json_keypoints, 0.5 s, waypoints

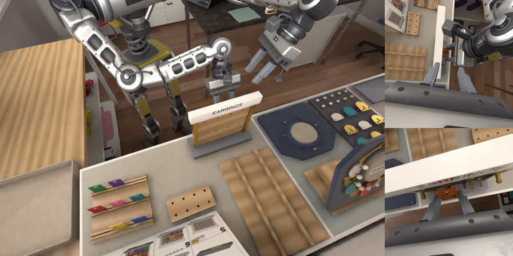R 535 22 982, 40 -16 -90, -36 -93 0, 41. L 569 86 1126, -24 -44 -87, -88 48 0, 45. Base. Camera 786 -333 1491, -43 34 -83, 65 76 -3
{"right": {"points": [486.2, 41.1, 1090.2, 545.8, 50.9, 982.0, 523.4, -6.3, 982.0]}, "left": {"points": [598.2, 138.3, 1229.4, 541.0, 101.2, 1125.5, 597.6, 70.1, 1125.6]}, "base": [0.0, 0.0, 0.000]}

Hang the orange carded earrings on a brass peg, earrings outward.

{"right": {"points": [487.9, 40.6, 1088.0, 550.3, 57.5, 980.0, 522.4, -13.7, 979.8]}, "base": [0.1, 0.1, 0.000]}
